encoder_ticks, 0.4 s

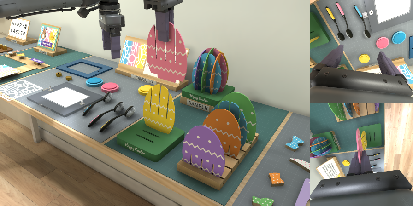R joints 94 4 -110 116 -69 -11 80, 323 24 313, 10 5 -99, -86 -50 -11, 6. L joints -29 -4 9 131 7 -101 -17, 254 299 204, 0 0 -100, 0 100 0, 94. Torso joints 773. Base. Camera 14 -620 491, 36 81 -46, 92 -39 1
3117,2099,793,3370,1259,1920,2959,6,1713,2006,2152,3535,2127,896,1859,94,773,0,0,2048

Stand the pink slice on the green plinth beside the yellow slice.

3027,2047,683,3461,1286,1661,3089,0,1713,2006,2152,3535,2126,897,1861,94,773,0,0,2048
